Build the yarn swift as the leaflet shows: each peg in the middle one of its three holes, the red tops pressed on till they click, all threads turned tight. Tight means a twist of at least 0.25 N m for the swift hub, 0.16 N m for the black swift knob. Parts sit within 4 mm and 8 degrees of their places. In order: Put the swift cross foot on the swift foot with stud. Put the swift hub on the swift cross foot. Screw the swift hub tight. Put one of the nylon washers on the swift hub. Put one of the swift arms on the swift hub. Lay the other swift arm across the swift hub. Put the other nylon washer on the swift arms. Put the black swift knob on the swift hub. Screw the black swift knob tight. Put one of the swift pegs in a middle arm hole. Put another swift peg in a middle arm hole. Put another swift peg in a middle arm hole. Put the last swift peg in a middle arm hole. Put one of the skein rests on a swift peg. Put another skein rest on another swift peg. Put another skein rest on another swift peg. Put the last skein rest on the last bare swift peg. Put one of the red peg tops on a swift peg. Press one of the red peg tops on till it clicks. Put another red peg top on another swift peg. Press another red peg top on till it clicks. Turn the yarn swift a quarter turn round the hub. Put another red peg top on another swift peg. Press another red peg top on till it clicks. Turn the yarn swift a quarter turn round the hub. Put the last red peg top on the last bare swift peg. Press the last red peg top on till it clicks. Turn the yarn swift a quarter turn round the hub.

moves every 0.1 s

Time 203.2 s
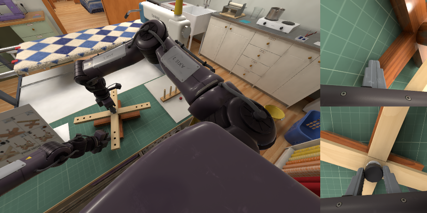C554 R425633336500600500556500417034e494535331 L425658304527582550540443572000e383555213 E456554

R501502499500553500500
R501502499500553500500
R501502499500554500500e501511502
R501502499500554500500e499505500
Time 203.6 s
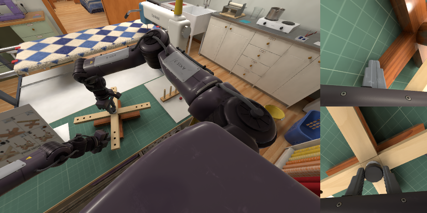C554 R425633336500600500479500402034e495540332 L424658304527582550540443572000e383555213 E456554

R501502499501554500500e498502499
R501502499501554500500e498503499
R501502499500553500500e498502499
R501502499500553500500e498502499
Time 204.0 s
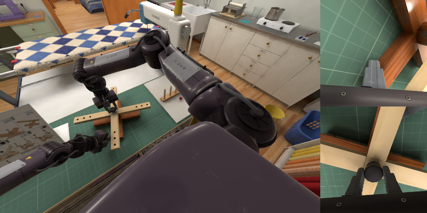C554 R425633336500600500415500448034e495540333 L424658304528582550540443572000e383555213 E456554

R501502499501554500500e498502499
R501502499500554500500e497500498
R501502499500553500500
R501502499500553500500e496504498
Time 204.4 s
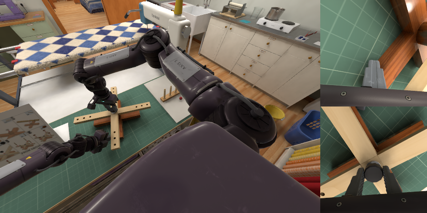C554 R425633337500600500403500525034e495540333 L424658304528582550540443572000e383554213 E456554

R501502499500554500500
R501502499500554500500e495502497
R502502499500554500500e497500498
R502502499500554500500e497501498
